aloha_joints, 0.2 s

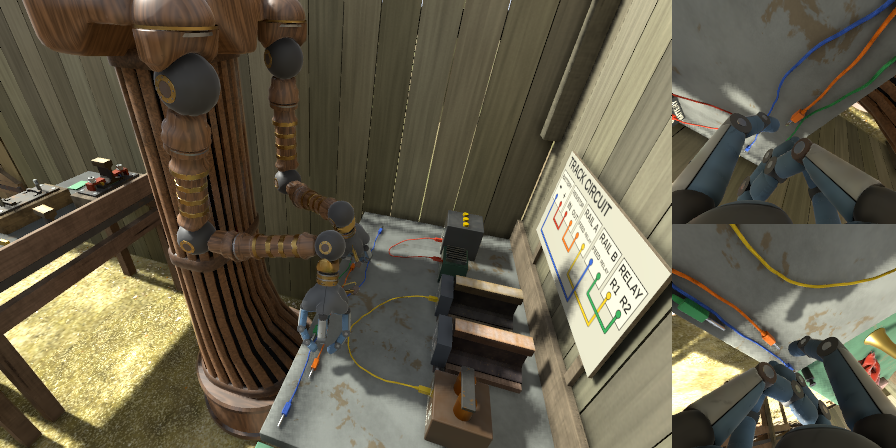R joints 9 -18 -13 122 -31 -98 75, 420 -324 80, 9 -44 -89, 17 -88 45, 0, tips 0 35 115, 22 0 179, 0 -7 140, -22 0 179. L joints -36 -6 -6 111 -27 -115 107, 414 86 79, 13 43 -89, -25 -86 -45, 0, tips 0 -35 115, 22 0 179, 0 7 140, -22 0 178. Torso joints 554. Base. Camera 594 -861 860, -22 80 -55, 96 29 4
[-0.637, -0.103, -0.106, 1.942, -0.480, -2.008, 1.863, 0.00, 0.000, -0.035, 0.115, 0.022, 0.000, 0.179, 0.000, 0.007, 0.140, -0.022, 0.000, 0.178, 0.161, -0.314, -0.223, 2.122, -0.538, -1.715, 1.318, 0.00, 0.000, 0.035, 0.115, 0.022, 0.000, 0.179, 0.000, -0.007, 0.140, -0.022, 0.000, 0.179, 0.554, 0.000, 0.000, 0.000]

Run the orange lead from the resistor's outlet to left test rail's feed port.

[-0.465, -0.109, -0.254, 1.937, -0.482, -2.010, 1.899, 0.00, 0.000, -0.034, 0.120, 0.023, 0.000, 0.178, -0.001, 0.015, 0.127, -0.023, 0.000, 0.179, 0.175, -0.313, -0.233, 2.110, -0.537, -1.732, 1.374, 0.00, 0.000, 0.034, 0.120, 0.022, 0.000, 0.179, 0.000, -0.014, 0.129, -0.023, -0.001, 0.179, 0.553, 0.000, 0.000, 0.000]
